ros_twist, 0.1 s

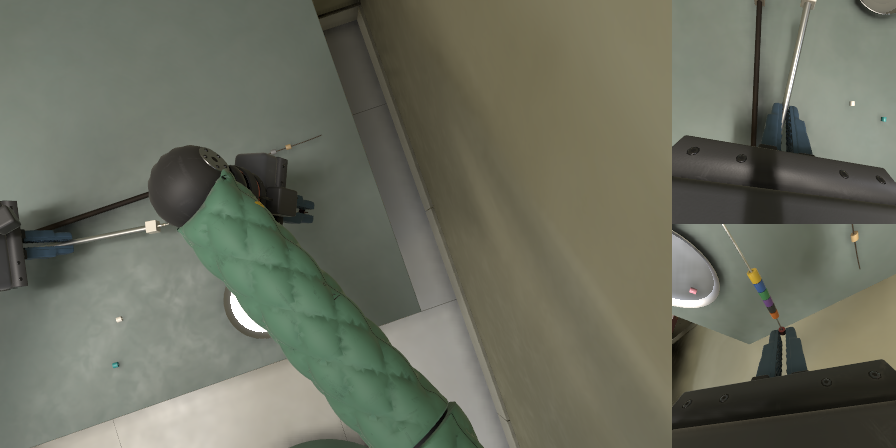R 757 226 865, 10 -52 -85, 98 18 0, 7. L 632 546 823, 20 -45 -87, -91 -41 0, 7. Camera 688 167 1677, 8 1 -100, 25 -97 1

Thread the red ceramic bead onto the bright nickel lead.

right_twist: {linear: {x: 0.000, y: 0.000, z: 0.000}, angular: {x: 0.00, y: 0.00, z: 0.00}}
right_gripper: {position: 0.007}
left_twist: {linear: {x: 0.000, y: 0.000, z: 0.000}, angular: {x: 0.00, y: 0.00, z: 0.00}}
left_gripper: {position: 0.000}
